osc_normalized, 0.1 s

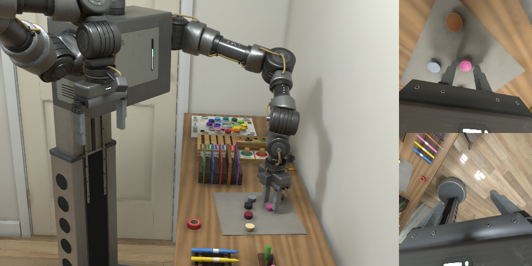R 361 -349 405, 0 0 -100, 0 -100 0, 110. L 535 213 30, 0 0 -100, 93 -38 0, 40. Base. Camera 1106 -1029 833, -53 75 -39, 81 59 5

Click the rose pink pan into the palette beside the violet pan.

[0.000, 0.000, 0.000, 0.000, 0.000, 0.000, -1.00, 0.000, -0.001, -0.013, 0.000, 0.000, 0.000, 0.28, 0.000, 0.000, 0.000]
